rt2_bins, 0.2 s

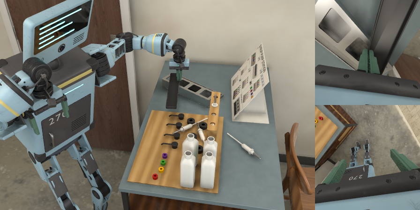R 318 -181 432, 0 0 -100, 0 -100 0, 110. L 153 716 104, 0 0 -100, -81 -59 0, 2. Base. Camera 1220 -583 1172, -56 58 -60, 74 67 -4

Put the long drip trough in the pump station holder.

0 128 128 128 128 128 128 0 121 144 129 128 128 157 255 128 128 128
